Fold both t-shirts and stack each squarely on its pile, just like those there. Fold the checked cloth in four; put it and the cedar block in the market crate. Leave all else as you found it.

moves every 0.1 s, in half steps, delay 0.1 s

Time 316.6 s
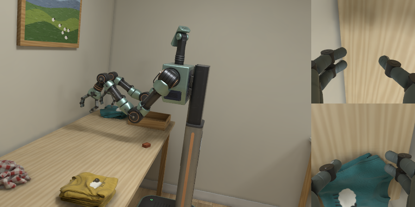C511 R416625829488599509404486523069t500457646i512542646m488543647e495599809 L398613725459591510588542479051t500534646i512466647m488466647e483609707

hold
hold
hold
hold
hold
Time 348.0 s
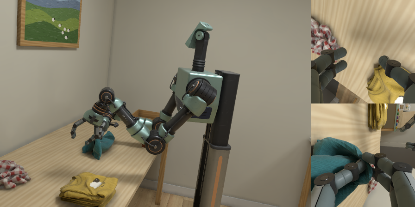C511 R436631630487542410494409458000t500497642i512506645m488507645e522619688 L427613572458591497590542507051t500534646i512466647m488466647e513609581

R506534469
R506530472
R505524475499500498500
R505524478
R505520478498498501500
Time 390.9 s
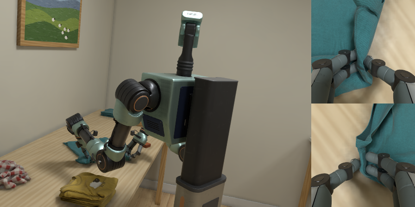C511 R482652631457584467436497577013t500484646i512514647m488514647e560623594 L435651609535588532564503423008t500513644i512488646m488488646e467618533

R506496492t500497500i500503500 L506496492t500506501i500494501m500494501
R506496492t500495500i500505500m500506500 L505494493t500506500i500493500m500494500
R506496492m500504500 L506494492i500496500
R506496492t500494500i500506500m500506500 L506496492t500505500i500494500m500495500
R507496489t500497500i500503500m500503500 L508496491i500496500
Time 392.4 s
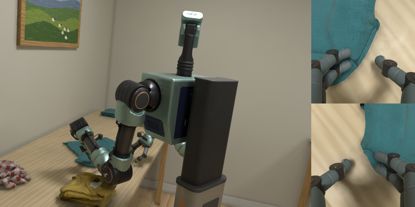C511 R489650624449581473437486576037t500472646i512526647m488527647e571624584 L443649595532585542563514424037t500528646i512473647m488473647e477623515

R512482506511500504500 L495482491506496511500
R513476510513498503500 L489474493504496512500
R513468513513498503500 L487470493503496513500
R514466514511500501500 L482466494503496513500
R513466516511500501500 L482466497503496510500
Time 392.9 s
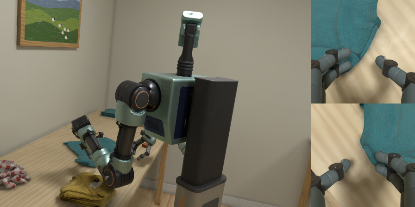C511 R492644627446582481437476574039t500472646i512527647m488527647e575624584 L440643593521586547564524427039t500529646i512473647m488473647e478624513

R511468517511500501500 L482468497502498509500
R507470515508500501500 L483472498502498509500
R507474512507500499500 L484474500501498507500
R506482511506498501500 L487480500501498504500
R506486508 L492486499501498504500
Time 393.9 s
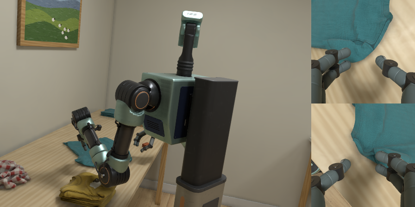C511 R494636632446583488437469571039t500471646i512527647m488527647e577624590 L434635593512586549564531429039t500529646i512473647m488473647e474623514

R502498499
R500498503502500499500 L498498501
R496498511 L494498502499498498500
R490498523502502496500 L486498509496496498500
R485498535502502493500 L480500514496494498500
R480498545502502490500 L474500521496494498500
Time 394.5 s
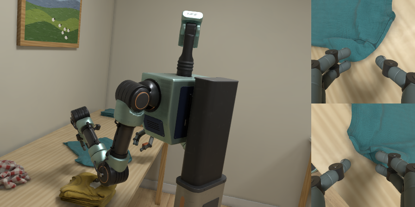C511 R492636636448585489437470571039t500471646i512527647m488527647e573624594 L432635595512587547566529430039t500529646i512473647m488473647e472623517

R474496557504504489500 L469500525493492498500
R470496561506504488500 L468498531492490496500
R468496562506504488500 L471498534492490496500
R467498561506502488500 L471500534490490498500t500499500i500501500m500501500
R465496562506502488500 L472498536489490496500
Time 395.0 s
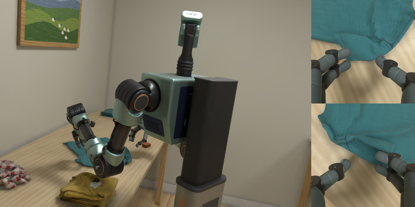C511 R485636652457590494436474572039t500471646i512527647m488527647e559621606 L423635603511590542572522434039t500529646i512473647m488473647e466619528

R462496562504502486500t500501500i500499500m500499500 L472498538489490496500t500497500i500502500m500502500
R460496561504502486500 L473496543489490496500t500499500i500501500m500501500
R458498560505500483500 L473498545489488496500
R457496561506496482500 L474496547487490497500
R456496557506494479500t500501500m500499500 L479498548486492499500i500501500m500501500
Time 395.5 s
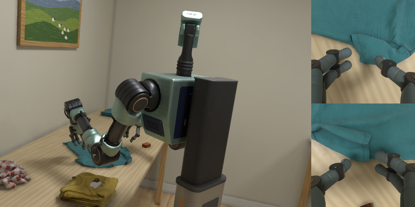C511 R474636669471595497432482571037t500472646i512526647m488527647e542612618 L416636615512594533578511439036t500527646i512474647m488474647e459611542

R456498551505492478500 L486496550486492499500
R456498544507488477500i500499500 L496498552484494500500t500497500i500502500m500502500
R455500539508484475500 L502500553481496502500t500494498i500504499m500504499
R458502531508484475500m500499500 L505502550481498502500t500498500i500501500m500502500
R466504522507484477500 L504502543484498503500t500501500m500499500
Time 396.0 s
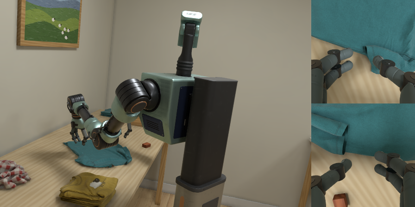C511 R463636681492600499422494562036t500473646i512526647m488526647e524595627 L414636628511598518581502441029t500523645i512477646m488477646e456599557

R473502514506488482500 L505502535487498503500m500499501
R481500508506490488500 L505502525491498502500m500499500
R490500503504494492500 L504500515
L504498505498500501500
L502498499
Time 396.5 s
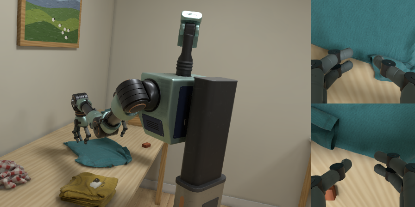C511 R458637683504600502417502556035t500473646i512526647m488525647e516585630 L415637634509599511582499442032t500525645i512476646m488476646e455591563

hold
hold
B500498502
B501494506
B502487513
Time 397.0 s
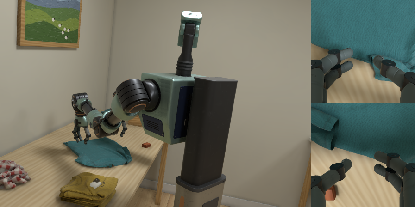C511 R458637683503600502417502555035t500473646i512526647m488525647e516585630 L415637634509599511582499443032t500525645i512476646m488476646e455591563

B503480521
B504473528
B505467535
B506461541
B507455548
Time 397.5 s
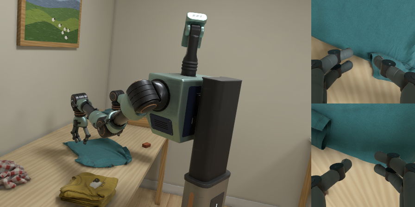C511 R452637685503600503412502547035t500473646i512526647m488525647e516585636 L414637632508599512587499451032t500525645i512476646m488476646e460591565

B508450553
B509444560
B510440564
B512436568
B513432573
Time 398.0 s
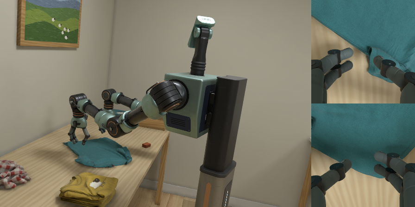C511 R437637687502600503403502525035t500473646i512526647m488525647e509585656 L412637626505599513596499472032t500525645i512476646m488476646e473591573

B513431574
B513427578
B514426579
B514426579
B515426579
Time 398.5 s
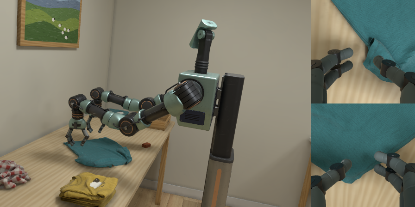C511 R421637686502600504400502501035t500473646i512526647m488525647e500585671 L411637621502599514600499497032t500525645i512476646m488476646e483591582

B515424582
B515425581
B513429576
B513429575
B512432573
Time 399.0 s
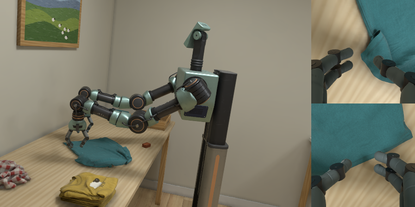C511 R401637678501600504405502470035t500473646i512526647m488525647e479585690 L412637614497599514596499527032t500525645i512476646m488476646e493591600

B512435570
B511440565
B510444560
B508450553
B507455548
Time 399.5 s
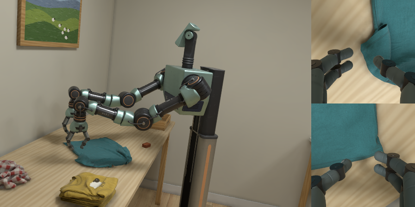C511 R389637669500600504414502449035t500473646i512526647m488525647e463585698 L414637609494599513587499549032t500525645i512476646m488476646e496591614

B506461541
B505468534
B504474528
B503480521
B501486515
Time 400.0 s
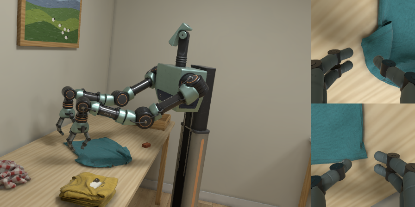C511 R383637663499600504421502439035t500473646i512526647m488525647e453585701 L416637606493599512581499559032t500525645i512476646m488476646e496591621

B500493507
hold
hold
hold
hold
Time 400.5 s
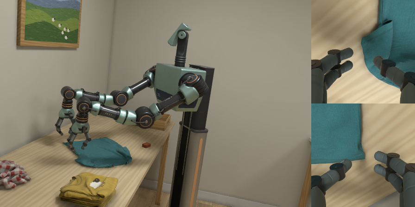C511 R383637662499600504421502438035t500473646i512526647m488525647e452585701 L417637606493599512580499560032t500525645i512476646m488476646e496591622

hold
hold
hold
hold
R504502502 L504502502
R504508505 L503508503
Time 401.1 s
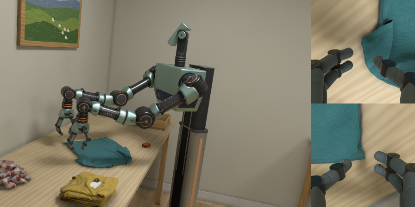C511 R383637663499600504421502438035t500473646i512526647m488525647e453585701 L416637606493599512580499560032t500525645i512476646m488476646e496592622

R503516507 L502516506
R505520509 L503520507
R506524508 L505522509
R506526508 L505524509
R505526509 L505526509
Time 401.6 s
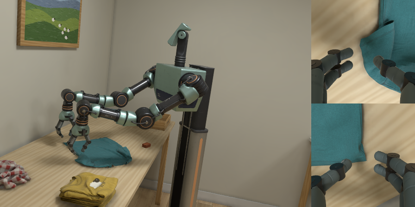C511 R384643664499600504421502438035t500473646i512526647m488525647e453588702 L417642608493599512580499560032t500525645i512476646m488476646e497593623

R506526511500502500500 L503526507
R506526511 L503526507
R506526511 L505524509
R505524509 L505524509
R503522507 L503522507498502501500
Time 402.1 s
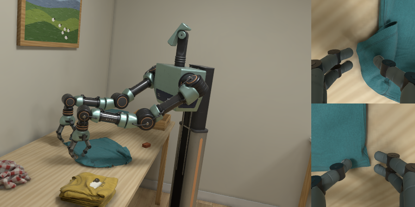C511 R384649666499600504421502439035t500473646i512526647m488525647e454590704 L417649609493599512580498560032t500525645i512476646m488476646e498594624

R503516507 L504516505
R505512506 L504512505
hold
hold
hold
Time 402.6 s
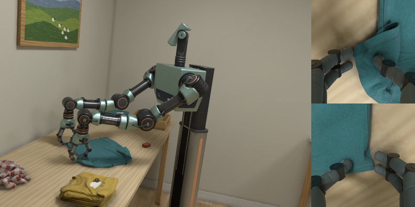C511 R385654667499600504421502439035t500473646i512526647m488525647e455591705 L417653610493599511581499559032t500525645i512476646m488476646e499595625

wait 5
R503498500 L503500500
R503502500 L503502500
R503504500 L503504500
R503504500 L501504502
R503504500 L501504502
